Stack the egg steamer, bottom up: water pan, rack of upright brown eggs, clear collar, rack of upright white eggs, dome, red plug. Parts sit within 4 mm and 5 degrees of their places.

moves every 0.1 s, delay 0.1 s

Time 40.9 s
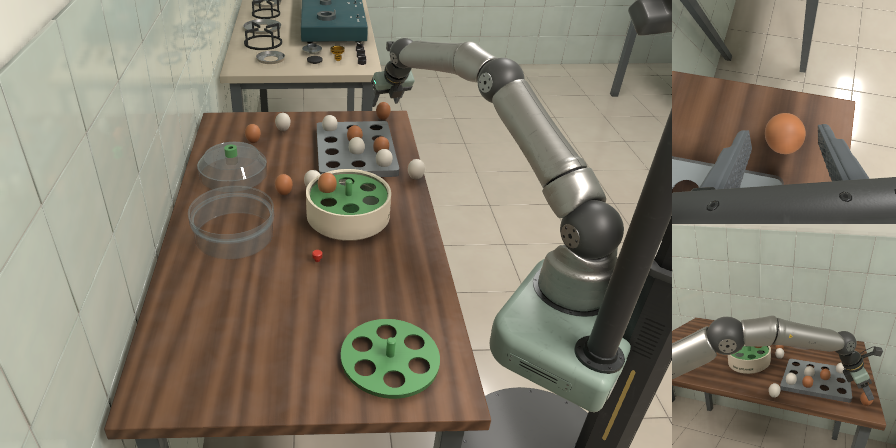C536 R535702683485585550596500529062e590638577

R499514504
R499506501
hold
hold
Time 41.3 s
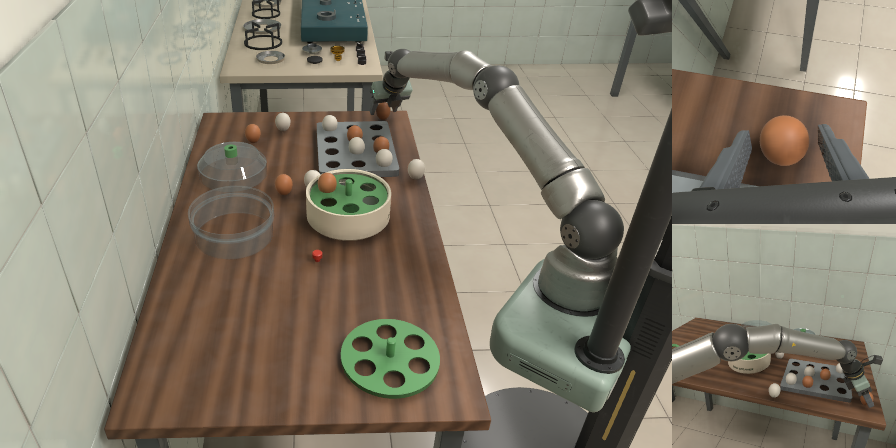C536 R535709685485585550596500529062e589642579

R500500500500500500480
hold
hold
hold
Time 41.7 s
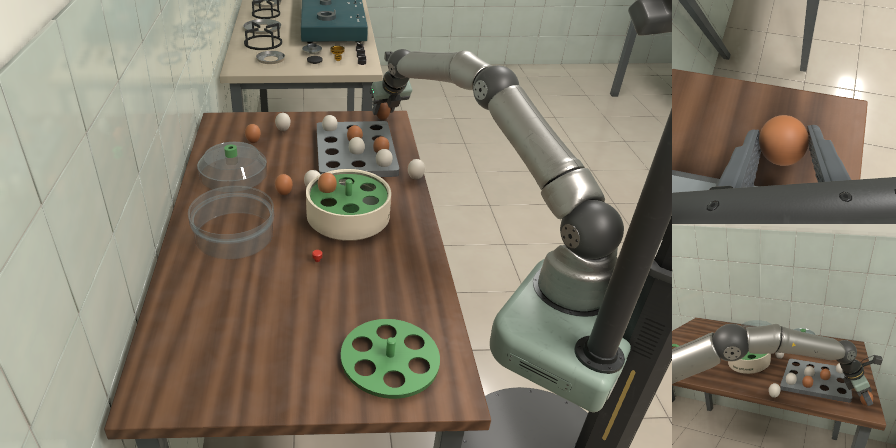C536 R535709685485585550596500529043e589642579

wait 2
R500493500
R500485497
R498477484e506475489
R496474470
